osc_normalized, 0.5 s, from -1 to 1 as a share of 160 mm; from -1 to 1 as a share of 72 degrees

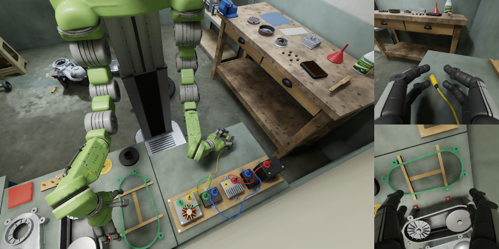R 611 -301 159, 7 5 -100, 97 -23 6, 126, tips 18 -74 147, 18 74 147, -18 74 147, -18 -74 147. L 447 295 40, -20 89 -41, 98 22 1, 26, tips 18 21 147, 18 -21 146, -18 -20 147, -18 21 147. Base. Camera 763 -110 830, -50 24 -83, 40 92 3

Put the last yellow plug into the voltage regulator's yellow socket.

[0.000, 0.000, 0.000, 0.000, 0.000, 0.000, -1.00, 0.000, 0.000, 0.000, 0.000, 0.000, 0.000, 0.000, 0.000, 0.000, 0.000, 0.000, 0.000, 0.001, 0.009, -0.067, 0.002, 0.005, -0.001, 0.60, 0.000, -0.010, 0.000, 0.000, 0.007, 0.000, 0.000, 0.010, -0.003, 0.000, -0.010, 0.000, 0.000, 0.000, 0.000]
